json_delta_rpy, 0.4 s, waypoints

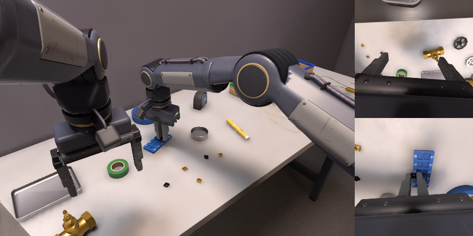R 679 -52 42, 5 -3 -100, 83 56 2, 12. L 437 164 205, 0 0 -100, 0 100 0, 110. Camera 100 189 540, 73 -38 -57, -47 -88 -3

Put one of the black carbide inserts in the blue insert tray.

{"right": {"position": {"x": 11.9, "y": 6.0, "z": -6.2}, "rotation": {"roll": -0.4, "pitch": -0.5, "yaw": -7.4}, "grip": 0.08}, "left": {"position": {"x": -0.2, "y": -0.3, "z": 0.0}}}
